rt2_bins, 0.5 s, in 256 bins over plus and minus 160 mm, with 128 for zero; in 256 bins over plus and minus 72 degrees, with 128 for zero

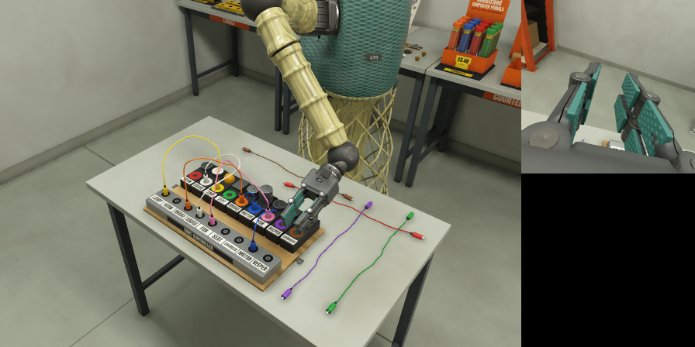R 941 -412 275, 67 -67 -33, -71 -71 1, 30. Base. Camera 1741 -566 1034, -80 7 -60, 9 100 -1

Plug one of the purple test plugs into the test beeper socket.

0 127 129 129 128 126 130 186 128 128 128
